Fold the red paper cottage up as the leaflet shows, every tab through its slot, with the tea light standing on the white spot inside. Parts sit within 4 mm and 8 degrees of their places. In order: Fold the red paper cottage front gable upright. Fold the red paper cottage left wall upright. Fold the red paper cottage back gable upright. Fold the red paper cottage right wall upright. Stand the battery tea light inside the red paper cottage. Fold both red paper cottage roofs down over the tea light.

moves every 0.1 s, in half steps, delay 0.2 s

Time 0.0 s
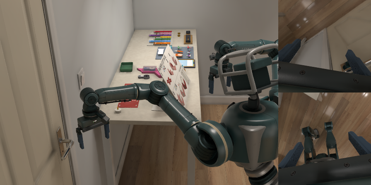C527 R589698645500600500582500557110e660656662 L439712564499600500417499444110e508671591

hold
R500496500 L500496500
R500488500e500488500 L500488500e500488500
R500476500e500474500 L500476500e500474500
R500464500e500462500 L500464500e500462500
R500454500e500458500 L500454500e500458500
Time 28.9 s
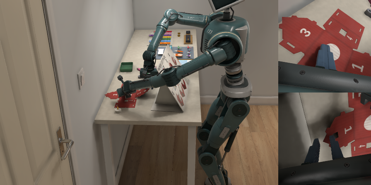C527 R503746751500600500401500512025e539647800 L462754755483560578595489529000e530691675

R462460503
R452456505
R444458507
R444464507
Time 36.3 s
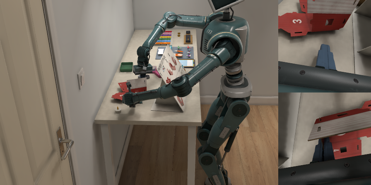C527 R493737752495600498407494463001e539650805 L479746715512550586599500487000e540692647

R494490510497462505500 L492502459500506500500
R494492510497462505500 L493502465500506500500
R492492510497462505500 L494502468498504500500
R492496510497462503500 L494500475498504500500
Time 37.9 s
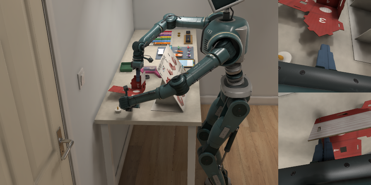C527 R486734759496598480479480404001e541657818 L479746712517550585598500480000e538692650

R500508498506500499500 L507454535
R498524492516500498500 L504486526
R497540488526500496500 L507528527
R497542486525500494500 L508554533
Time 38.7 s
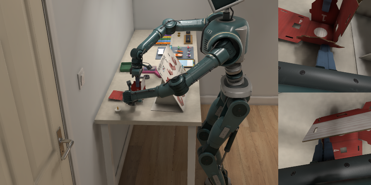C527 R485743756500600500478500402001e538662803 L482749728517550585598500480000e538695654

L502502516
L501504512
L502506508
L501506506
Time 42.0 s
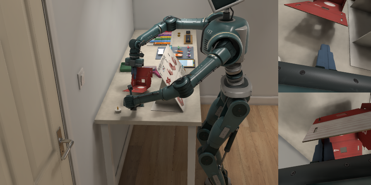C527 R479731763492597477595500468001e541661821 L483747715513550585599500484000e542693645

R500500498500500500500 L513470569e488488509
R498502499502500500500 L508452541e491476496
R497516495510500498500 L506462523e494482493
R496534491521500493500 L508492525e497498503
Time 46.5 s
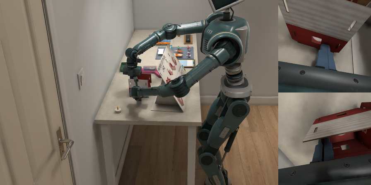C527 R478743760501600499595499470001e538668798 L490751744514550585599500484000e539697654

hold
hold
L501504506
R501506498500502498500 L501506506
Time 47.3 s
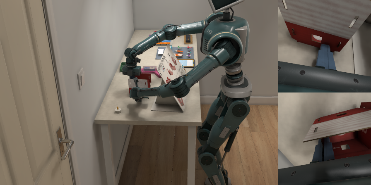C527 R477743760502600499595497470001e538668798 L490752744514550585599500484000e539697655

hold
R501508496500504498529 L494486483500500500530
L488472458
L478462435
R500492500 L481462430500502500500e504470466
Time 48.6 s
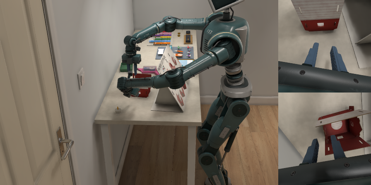C527 R479721767502600499595497469030e540654813 L478736721527569567580522445030e531681658

R526468625e540472597 L464486470476552539500
R524472618 L462494472478552538500
R519478596 L460504473476554539500
R514484567 L460510473476554539500e490476527
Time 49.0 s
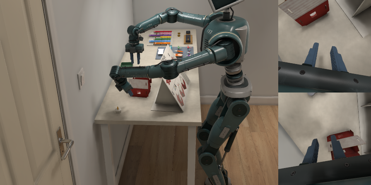C527 R484713793502600499595497469030e548647834 L471732715527586543546528416030e526674667

R508492533 L458514471478552538500e494478516
L458514471478552538500
L458514473478552538500
L459512475478550536500
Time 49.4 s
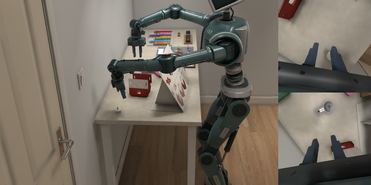C527 R487711805503600499595497469030e551646840 L462734709513597520504520402030e525670671

L464510480483542531500
L474508486489530521500
L487504491495516512500
hold
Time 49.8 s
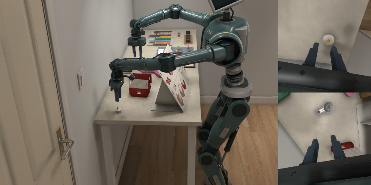C527 R487711805503600499595497469030e551646840 L455737704494600505468503405030e525669669

hold
L500524500500498500494
L502546500
L502556500
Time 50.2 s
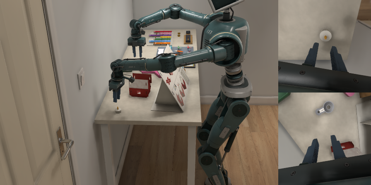C527 R487711805503600499595497469030e551646840 L454737704490599504464500407030e525670668

L502548500
L502538500
L500530500
L500518500
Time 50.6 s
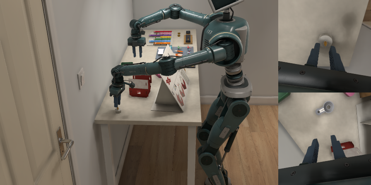C527 R487711805503600499595497469030e551646840 L454748703491599504464500407024e526675670

L500506500
hold
hold
L500500500500500500483
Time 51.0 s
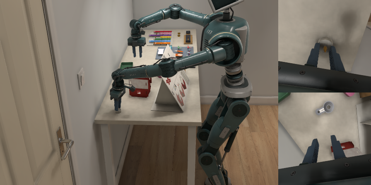C527 R487711805503600499595497469030e551646840 L454751703490599504464500407024e526677671

hold
hold
hold
hold
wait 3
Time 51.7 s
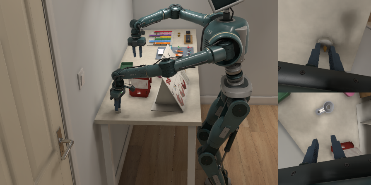C527 R487711805503600499595497469030e551646840 L454751703490599504464500407013e526677671

hold
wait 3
L500470500
L501440504500504500500e498462482
L511416522500516500500e499448478
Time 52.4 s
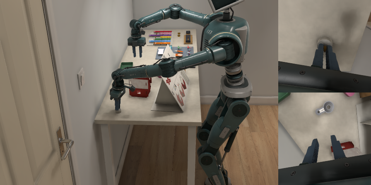C527 R487711805503600499595497469030e551646840 L454749703491599504464500407008e526676671

L527412545500532500500e499448480
L541414568500550500500
L550422580500562500500
L552428588500568500500
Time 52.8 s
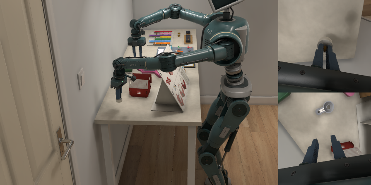C527 R487711805503600499595497469030e551646840 L459731712491599506445500416008e525665666

L552434588500568498500
L552448588500566498500
L554462588500566500500e494482534
L554478588500568500500e493486541
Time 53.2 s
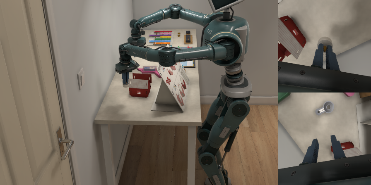C527 R487711805503600499595497469030e551646840 L470718730495599509412500452008e524660670

L554488586500566500500e494492545
L551498584500566500500e493500555
L550502580500564500500e496506552
L541500568500552500500e499504546
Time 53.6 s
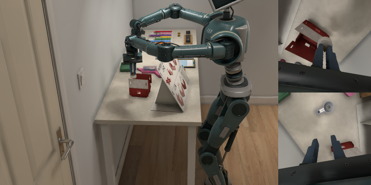C527 R487711805503600499595497469030e551646840 L481714748500599510400500499008e523658679

L530498548500536500500e499502537
L516502525500520500500e499500523
hold
hold
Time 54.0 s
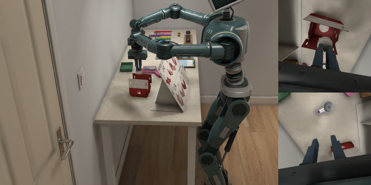C527 R487711805503600499595497469030e551647840 L488715759503599510404500527008e523658687

L500498500
hold
Le500482502
Le503462503
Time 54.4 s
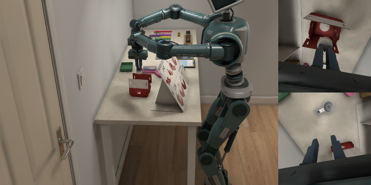C527 R487711805503600499595497469030e551647840 L488714759503599510404500527008e523658687

R500500500 Le504450509
L502500500e505450513
Le508450515
L502500500500500498500e511454518
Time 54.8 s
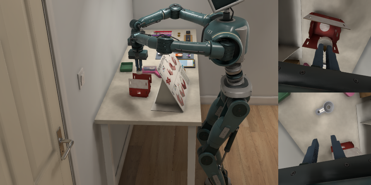C527 R487711805503600499595497469030e551646840 L488715759502599510404500527008e524649689

Le511456522
Le511462520
hold
hold
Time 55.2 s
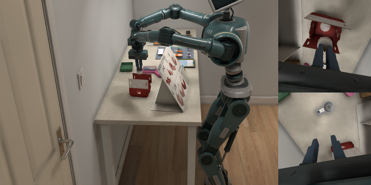C527 R487711805503600499595497469030e551646840 L488714759503599510404500527008e526640693

hold
L500530498
L501562498e495526503
L501582496
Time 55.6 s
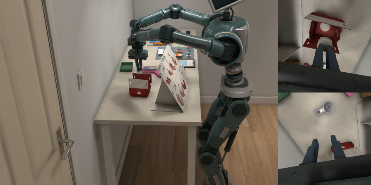C527 R487711805503600499595497469030e551646840 L488716759503599510404500527008e526640693

L500584500
L500588500
L500588500
L500578500
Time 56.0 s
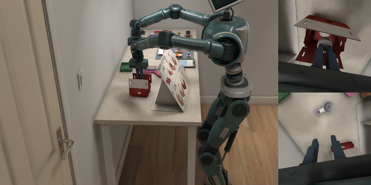C527 R487711805503600499595497469030e551646840 L488734758503599510404500527008e524650695

L500566500
L500548500
L500530500
L500514500
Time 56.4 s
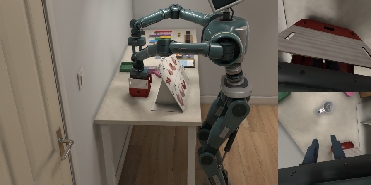C527 R487711805503600499595497469030e551646840 L488748758503599510404500527008e524660697

hold
hold
hold
L500498500500500500518
hold
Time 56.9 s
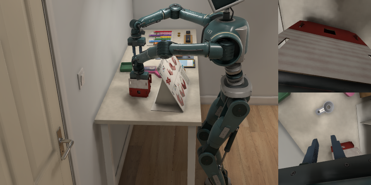C527 R487711805503600499595497469030e551646840 L488750758503599510404500527008e524661697

hold
hold
hold
hold
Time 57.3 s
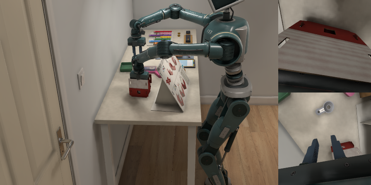C527 R487711805503600499595497469030e551646840 L488750758503599510404500527026e524661697

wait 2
L500490500
L500472500
L500446500
L500422500
L500408500
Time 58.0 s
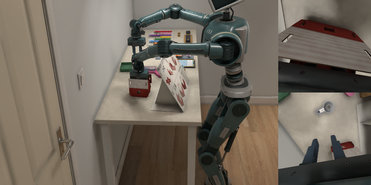C527 R487711805503600499595497469030e551646840 L488744758503599510404500527026e524657696

L500404500e507442486
L500414500
L500434500
L500462500
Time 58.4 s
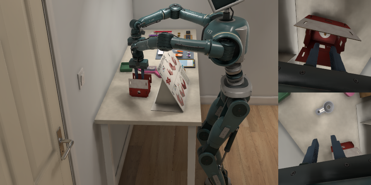C527 R487711805503600499595497469030e551646840 L488725758503599510404500527026e525646692

L500482500
hold
hold
hold
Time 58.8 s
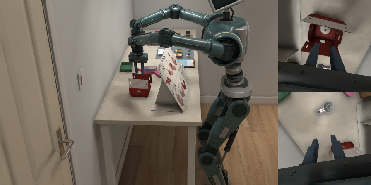C527 R487711805503600499595497469030e551646840 L488720758503599510404500527026e525644692

L500502500500520502540
L500502500499540502540
L500502500499554502540e499506506
L500500502497562505540
L500500500497566505540
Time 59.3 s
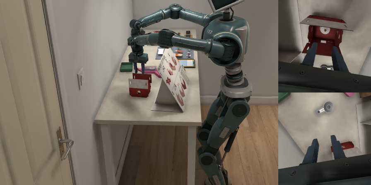C527 R487711805503600499595497469030e551646840 L488720758504600509410500544044e525645692

L500502500497568505540
L500502500497566505540e499506506
L500500500497566505535
L500500500497568505500
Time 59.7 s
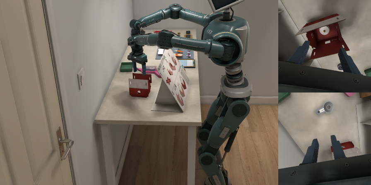C527 R487711805503600499595497469030e551646840 L488720758504600505441498581080e525647694

L500502500499568504500e499504504
L500502500499566504500
L500502500497566505500
L500510500497560503500
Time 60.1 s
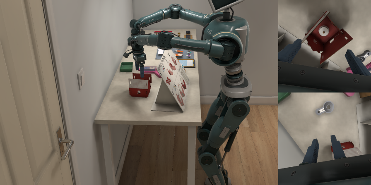C527 R487711805503600499595497469030e551646840 L488720758502600502485498599110e525648694

L500520502499552502500
L498536500499532502500e499512506
L500546500e498516511
L500548500
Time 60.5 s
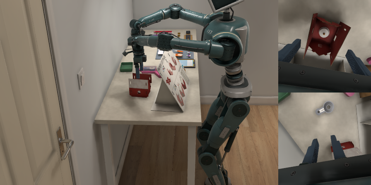C527 R487711805503600499595497469030e551646840 L488723759500600500526500597110e524651695

L500542500
L500526500
hold
L500500500
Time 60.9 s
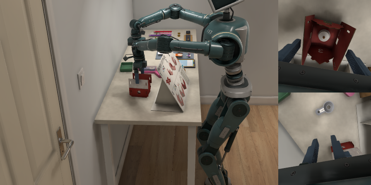C527 R487711805503600499595497469030e551646840 L488733758500600500528500596110e524655696

hold
L500500500500500500460
L500500500500500500460
L500500500500500500462
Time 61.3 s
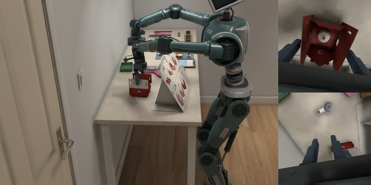C527 R487711805503600499595497469030e551646840 L488733759500600500528500596106e524655696

hold
hold
hold
hold
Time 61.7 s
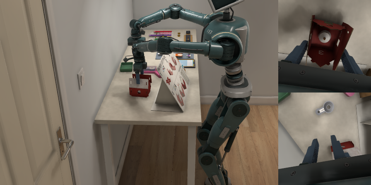C527 R487711805503600499595497469030e551646840 L488733759500600500528500596070e524655696

hold
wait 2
L500500500500500500497
L500500500500500500508
L500500500500500500497
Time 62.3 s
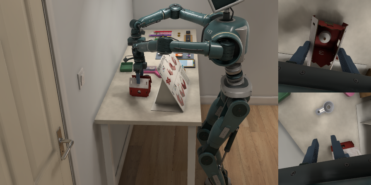C527 R487711805503600499595497469030e551646840 L488733759500600500528500596068e524655696

hold
hold
L500500500500500500497
hold
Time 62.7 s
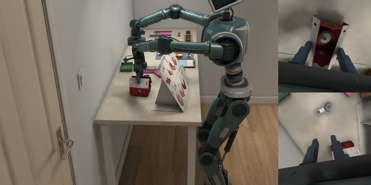C527 R487711805503600499595497469030e551646840 L488733759500600500528500596063e524655696

L500500500500500500497
hold
L500500500500500500497
hold
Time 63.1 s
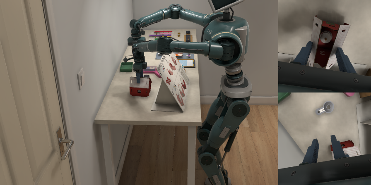C527 R487711805503600499595497469030e551646840 L488733759500600500528500596057e524655696

L500500500500500500497
hold
L500500500500500500497
hold
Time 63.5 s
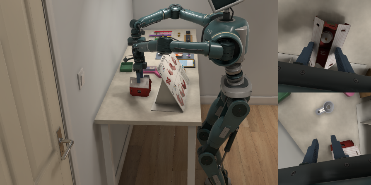C527 R487711805503600499595497469030e551646840 L488733759500600500528500596052e524655696

L500500500500500500497
hold
L500500500500500500497
hold
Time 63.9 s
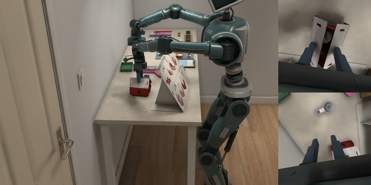C527 R487711805503600499595497469030e551646840 L488733759500600500528500596046e524655696

L500500500500500500497
hold
L500500500500500500497
hold
